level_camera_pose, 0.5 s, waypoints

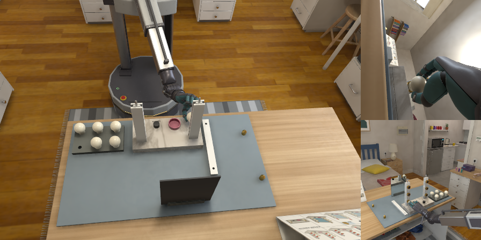R 95 880 618, 2 1 -100, 71 -70 0, 37, tips 14 17 122, 24 68 123, 6 69 122, -8 29 71, -16 31 61. Base. Camera 973, 4 83 56, 100 -5 0
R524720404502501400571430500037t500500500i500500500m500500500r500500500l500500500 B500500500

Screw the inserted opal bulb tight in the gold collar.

R523720404507507400475404491022t504524494i498488497m500491497r500499494l500500497
